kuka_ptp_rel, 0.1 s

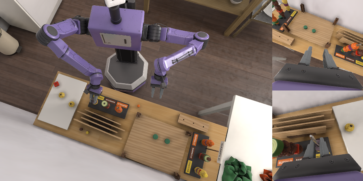R joints 139 17 40 120 -90 -63 -48, 532 -116 110, 65 -15 -74, -22 -98 0, 18. L joints 152 85 53 135 52 92 23, 473 301 249, 67 0 -74, 0 -100 0, 39. Torso joints 700. Base. Camera 701 207 1303, -23 -3 -97, -12 99 0

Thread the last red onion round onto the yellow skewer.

R: GRIP(51.0)
